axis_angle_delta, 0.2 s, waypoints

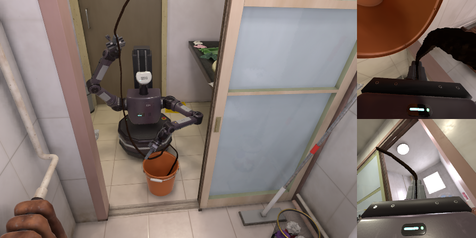R 412 -140 1185, 72 14 68, 42 -86 -27, 4. L 558 3 348, 48 -61 -64, 81 1 59, 4. Camera 1818 22 1556, -82 13 -56, 13 99 4

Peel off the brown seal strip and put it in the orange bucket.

right position: 0.0 0.0 0.0; rotation: -0.86 -0.21 -0.46 0.2; gripper: 0.0
left position: 0.0 0.0 0.0; rotation: 0.61 0.35 -0.71 0.2; gripper: 0.0
